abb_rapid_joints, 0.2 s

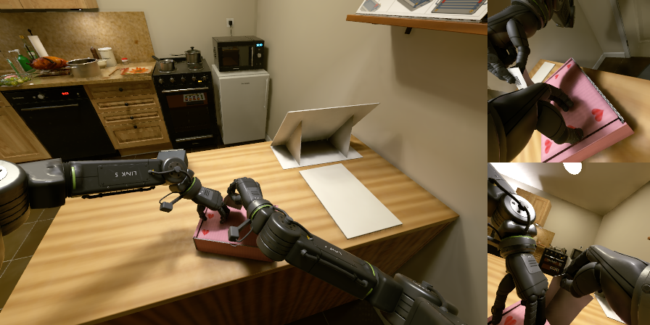R joints 31 29 -55 125 -16 -57 76, 514 3 1026, 57 46 -68, 77 -1 64, 0, tips 13 33 103, 18 40 104, 5 40 104, -8 36 47, -18 35 43. L joints 94 33 -117 88 -47 43 112, 501 62 925, 0 -1 -100, 13 99 -1, 40, tips 13 -13 104, 20 -65 105, 5 -65 105, -8 -34 56, -18 -32 50. Torso joints 755. Base. Head -4 39. Camera 138 -7 1436, 77 -5 -63, -7 -100 0
T_ROB_R: MoveAbsJ [31.0,29.5,-55.0,125.5,-15.8,-57.2,76.4], vmax, fine, tool0;
T_ROB_R: g_MoveTo 0.0;
T_ROB_R: Set_thumb [12.8,33.2,103.1];
T_ROB_R: Set_index [18.2,40.3,104.5];
T_ROB_R: Set_middle [5.0,40.0,103.9];
T_ROB_R: Set_ring [-8.2,36.1,47.2];
T_ROB_R: Set_little [-18.4,35.5,42.7];
T_ROB_L: MoveAbsJ [94.4,32.7,-117.4,88.1,-46.8,42.9,112.2], vmax, fine, tool0;
T_ROB_L: g_MoveTo 39.8;
T_ROB_L: Set_thumb [12.6,-12.7,104.4];
T_ROB_L: Set_index [20.2,-65.1,105.0];
T_ROB_L: Set_middle [5.4,-65.1,105.3];
T_ROB_L: Set_ring [-8.2,-33.5,55.7];
T_ROB_L: Set_little [-17.9,-32.4,49.6];
Set_torso [754.8];
Set_base [0.0,0.0,0.0];
Set_head [-3.8,39.0];

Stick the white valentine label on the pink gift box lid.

T_ROB_R: MoveAbsJ [30.7,28.8,-55.1,125.6,-17.4,-58.7,76.2], vmax, fine, tool0;
T_ROB_R: Set_thumb [16.3,41.5,100.1];
T_ROB_R: Set_index [16.9,33.0,101.3];
T_ROB_R: Set_middle [4.5,36.1,101.9];
T_ROB_R: Set_ring [-8.3,36.1,47.2];
T_ROB_R: Set_little [-18.0,35.0,43.0];
T_ROB_L: MoveAbsJ [94.7,32.8,-117.7,88.2,-47.0,43.4,112.2], vmax, fine, tool0;
T_ROB_L: g_MoveTo 37.8;
T_ROB_L: Set_thumb [12.7,-12.6,104.4];
T_ROB_L: Set_middle [6.0,-60.6,105.3];
T_ROB_L: Set_ring [-8.2,-33.4,55.7];
T_ROB_L: Set_little [-17.5,-32.3,48.9];
